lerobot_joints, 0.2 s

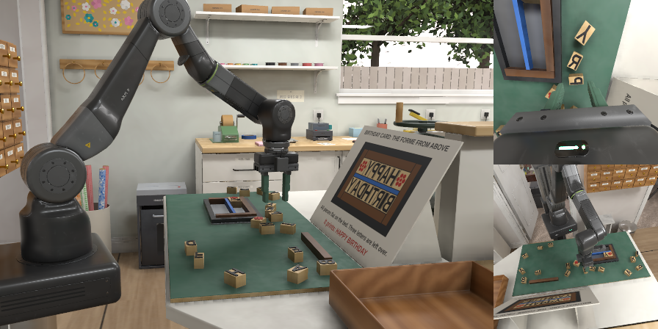R joints -4 44 77 0 59 -77, 608 -23 75, 0 1 -100, 99 -15 0, 46. Torso joints 482. Camera -27 -1054 355, 46 87 -16, 88 -47 0
{"j1.pos": -4.4, "j2.pos": 43.7, "j3.pos": 77.3, "j4.pos": 0.4, "j5.pos": 59.0, "j6.pos": -77.0, "grip.pos": 42, "t1.pos": 482.5}

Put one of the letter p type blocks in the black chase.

{"j1.pos": -4.1, "j2.pos": 44.1, "j3.pos": 77.3, "j4.pos": 0.1, "j5.pos": 58.7, "j6.pos": -77.0, "grip.pos": 42, "t1.pos": 482.5}
